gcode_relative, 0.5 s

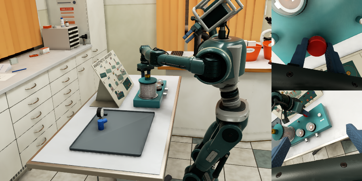R 286 -315 333, 67 32 -67, 4 -92 -39, 110. L 511 -113 85, 0 0 -100, 53 85 0, 34. Base. Camera -91 1487 659, 37 -86 -35, -93 -38 -4

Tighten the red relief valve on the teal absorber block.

T2 G91 G1 X0.3 Y0.7 Z-0.2 A-0.3 B-0.3 C-0.3 S43.7
